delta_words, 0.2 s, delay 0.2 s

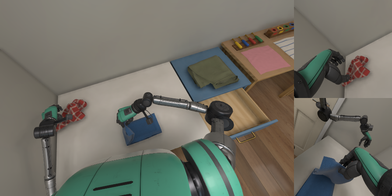R -196 734 273, -29 95 -11, -90 -31 -31, 5, tips 15 31 124, 22 51 126, 2 52 128, -13 49 122, -28 49 109. L -552 690 330, -17 94 29, 47 34 -82, 47, tips 15 -16 125, 21 -77 125, 4 -78 125, -13 -78 122, -28 -80 109. Base. Camera 1714, -8 86 51, 100 9 0

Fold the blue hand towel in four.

R right 32 down 28 away 14 tipnear 1 tipleft 4 close 5t506541479i496474487m503483490r500499499l500500500 L left 1 down 1 close 1t500500500i500500500m500500500r500501500l500500500 B500500500
